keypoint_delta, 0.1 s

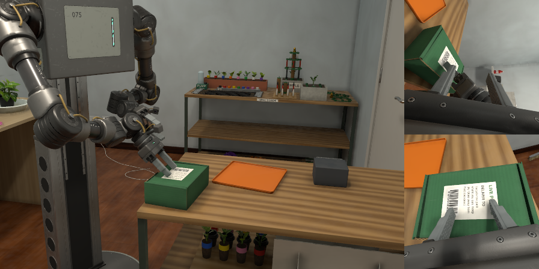R -105 499 1291, 69 71 -13, -19 0 -98, 66. L -154 392 1409, 68 23 -70, -15 -89 -43, 60. Base. Camera 1350, 0 28 96, 100 -2 0

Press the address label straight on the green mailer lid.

R502502499497502496499502505 L502501499499500501499500501
